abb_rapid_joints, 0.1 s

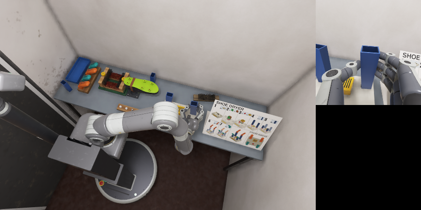R joints 77 52 -3 116 -50 -96 123, 416 -444 233, 99 -2 -17, 1 -99 13, 38, tips 0 -30 175, 30 32 178, 0 31 178, -30 30 178. Torso joints 862. Base. Camera -163 -384 1368, 42 13 -90, 29 -96 -1
MoveAbsJ [76.7,52.0,-2.8,116.4,-50.1,-96.2,123.4], vmax, fine, tool0;
g_MoveTo 38.0;
Set_thumb [0.0,-30.2,174.6];
Set_index [30.3,31.8,177.9];
Set_middle [0.0,31.1,177.9];
Set_ring [-30.3,30.4,177.7];
Set_torso [862.4];
Set_base [0.0,0.0,0.0];

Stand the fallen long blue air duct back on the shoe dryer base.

MoveAbsJ [76.4,53.1,-2.0,115.9,-49.2,-96.1,122.7], vmax, fine, tool0;
g_MoveTo 22.9;
Set_thumb [0.0,-6.2,165.6];
Set_index [30.3,16.8,173.9];
Set_middle [0.0,17.1,174.0];
Set_ring [-30.3,17.4,173.8];
